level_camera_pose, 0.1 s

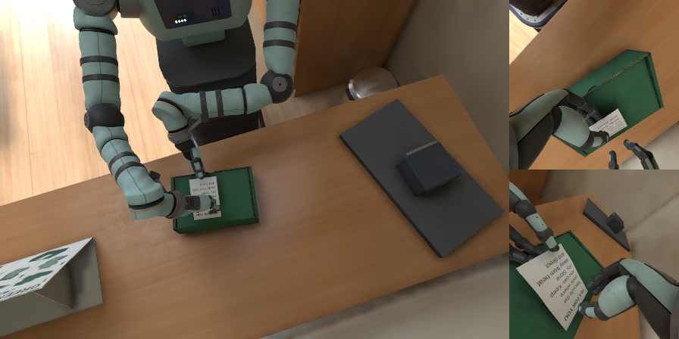R -162 856 202, -2 100 -2, 99 2 14, 22, tips 13 22 105, 18 57 106, 3 57 106. L -175 859 295, 37 13 -92, 8 -99 -10, 18, tips 12 -24 105, 18 -55 106, 3 -55 106. Base. Camera 983, -3 94 34, 100 3 0
R459714301498600498599502514022t500500500i500500500m500500500 L456715324537513408508401490018t500500500i500500500m500500500 B500500500

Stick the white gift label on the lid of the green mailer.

R459719302498600498599502513022i500500499m500500499 L456716324537526411510403476018
